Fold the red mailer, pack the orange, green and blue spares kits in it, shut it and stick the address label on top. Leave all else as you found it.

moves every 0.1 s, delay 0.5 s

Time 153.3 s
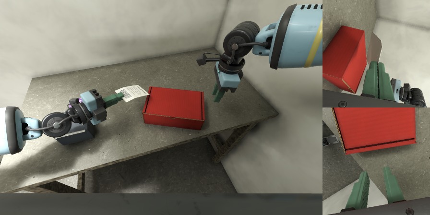C552 R550604341500600500508500600025e604525291 L464600342573517566513401511000e369558265 E500552

R497501502 L518501504500515500500
R495501502500501500500 L523502505499519500500
R494501503500502500500 L528502507499523501500
R494501504500502500500 L531502509499524501500
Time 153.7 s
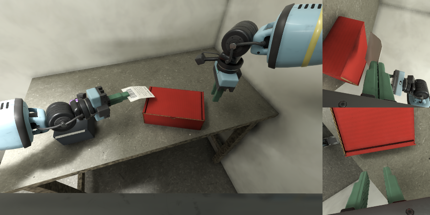C552 R549604342500600500509500600025e603525292 L470601344582517555514401509000e373556272 E500552

R494501503500502500500 L531502508499524500500
R494500502 L529501507500524500500
R495500503500501500500 L527501507500522500500
R497501502 L519500505499515500500
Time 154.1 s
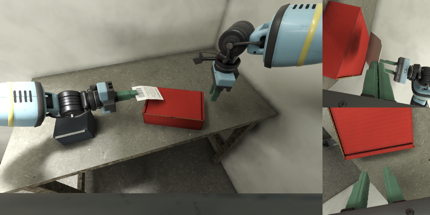C552 R547604343500600500511500599025e601525293 L479601346594517531516401505000e389545288 E500552

L508501502
R499499500
hold
hold
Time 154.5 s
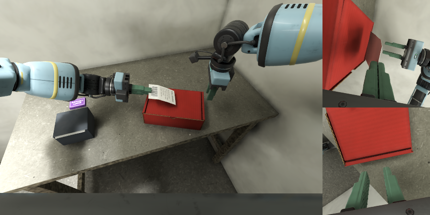C552 R544604344500600500513500599025e598525294 L493601350598517495517401499000e413547300 E500552

hold
R492503502 L508508499
R483505503 L515516498
R480506503 L514520499
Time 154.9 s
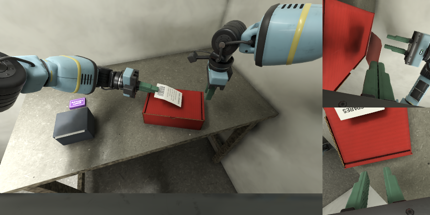C552 R543604345500600500514500599025e598526294 L496602351597517486517401498000e418548301 E500552

R480505504 L508518500
R480506504 L504517499
R481505503e483502506 L500514500
R489503502e490500503 L499509500
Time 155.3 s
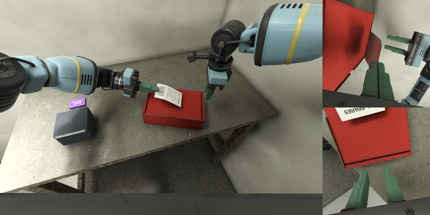C552 R541605345500600500514500599025e595527296 L498604350598517486517401498000e420551301 E500552

Re498499500
hold
hold
hold
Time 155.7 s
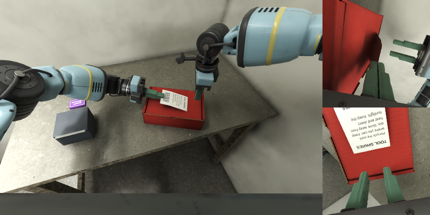C552 R532608346500600500514500599025e587528299 L502612350598517486517401498000e424558301 E500552

hold
R491508501
R482515502
R481520503
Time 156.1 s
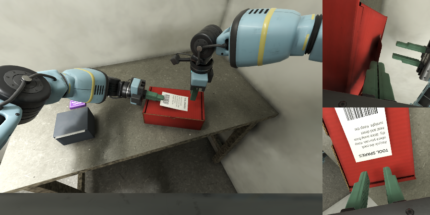C552 R530608347500600500514500599025e587528299 L501614350598517486517401498000e424558301 E500552

R485520503
R492520501
R498516500 L500499500501500500514
R500509501 L500498500
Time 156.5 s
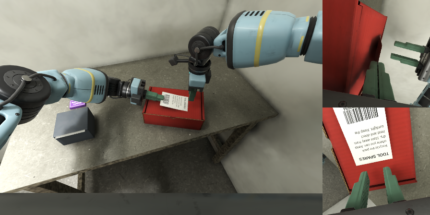C552 R526612347500600499514501599025e583530301 L501614350598517486517401498000e424558301 E500552

L498496500500500500500
L491497502
L481499504
L477500504
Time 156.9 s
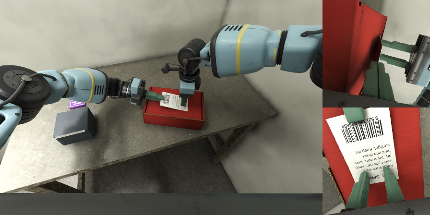C552 R522620348500600500514500599025e578536302 L501613350598517486517402497002e424558301 E500552

R501503500 L477498504500500500509
R499497500 L474491505
R495491501 L468485506500500500509
R481491503 L465482506
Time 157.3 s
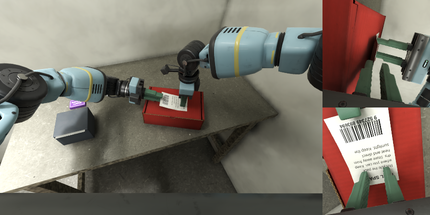C552 R522620348500600500514500599025e578536302 L496612351598517487517402497014e422557301 E500552

R470498504 L464482505499500500509
R478507503 L464482505
R493510501 L467483505
R499501501 L481489503
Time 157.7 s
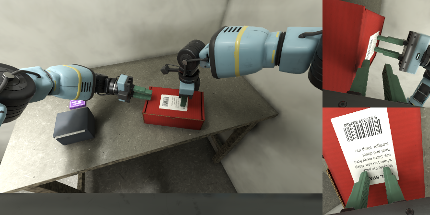C552 R521618348500600500514500599025e578535302 L485608353598517487517401497031e415554300 E500552

R495492501
R480492503
R469499505
R477508503
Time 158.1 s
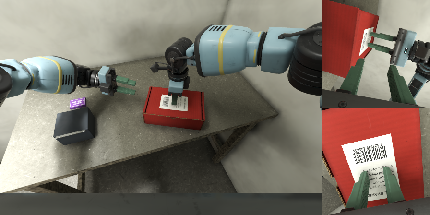C552 R513619349500600500514500599025e570538303 L470601355598517487517401498040e408550298 E500552

R492513501
R500509501
R502506500
Re500499500
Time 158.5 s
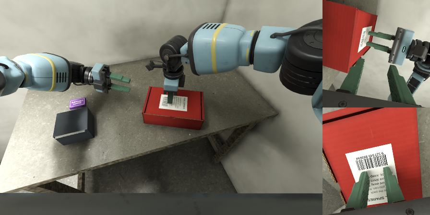C552 R504618350500600500513500599025e563538304 L468600355598517487517401498040e408550298 E500552

hold
hold
hold
hold
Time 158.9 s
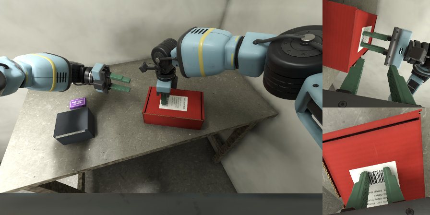C552 R502620351500600500514500599025e560541304 L468600355598517487517401498040e408550298 E500552

R508489498500500500503
R517473496500499500509
R527469494500497500500
R535476491499495500506
R542483489499494500500
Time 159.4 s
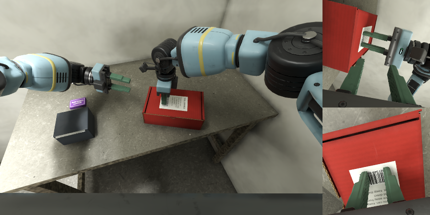C552 R503619351500600501514500599025e560539304 L468600355598517487517401498040e408550298 E500552

R547487489500493500507
R549489488500493500500e545488486
R549489488499493500507e542487483 L500500500
R548488488499493500500
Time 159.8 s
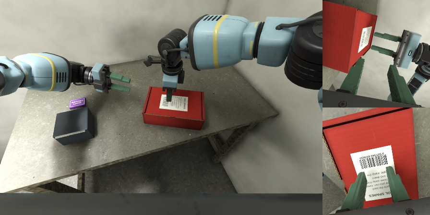C552 R512610349500600501510499599040e573531302 L468600355598517487517401498040e408549298 E500552

R548489488500494500506 L500501500
R548489488500494500500
R545490489499494500500
R528494493499496499500
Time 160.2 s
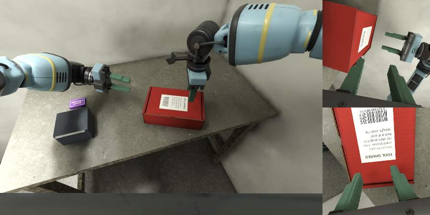C552 R532604344500600501500499600053e593525296 L468600355598517487517401498040e408550298 E500552

hold
R499500500500500500500
hold
hold
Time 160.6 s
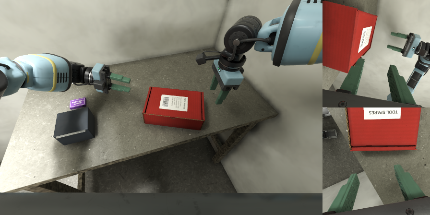C552 R554599339499600500490499600060e611523286 L468600355598517487517401498040e408550298 E500552

hold
hold
hold
hold
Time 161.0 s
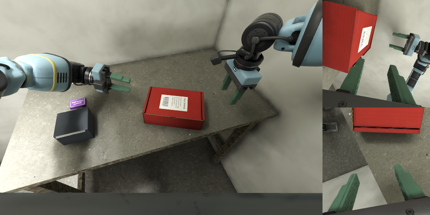C552 R559598338500600500488500599060e613523285 L468600355598517487517401498040e408550298 E500552

hold
hold
hold
hold
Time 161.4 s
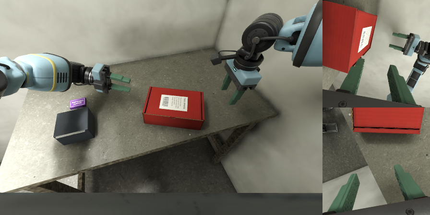C552 R558598338500600500488500599060e613523285 L468600355598517487517401498040e408550298 E500552

hold
hold
hold
hold
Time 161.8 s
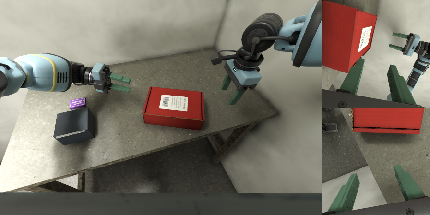C552 R558598338500600500488500599060e613523285 L468600355598517487517401498040e408550298 E500552

hold
hold
hold
hold
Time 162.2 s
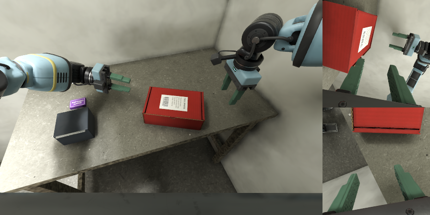C552 R558598338500600500488500599060e613523285 L468600355598517487517401498040e408550298 E500552

done
